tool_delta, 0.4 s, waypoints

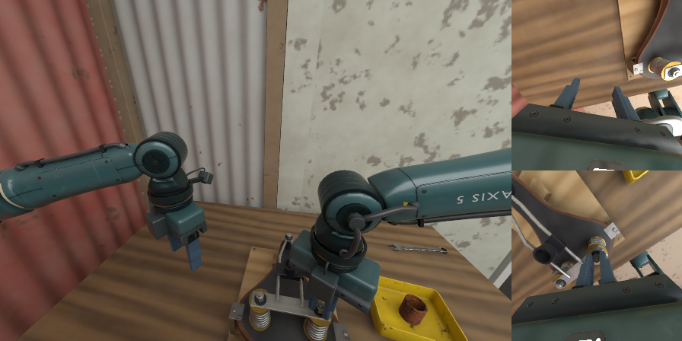R 110 328 185, 0 100 1, 79 1 -61, 12. L -142 294 263, 0 100 1, 77 0 -64, 60. Base. Camera 469, 0 40 92, 100 0 0

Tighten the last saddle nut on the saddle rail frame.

R501499499501501597488 B500500500
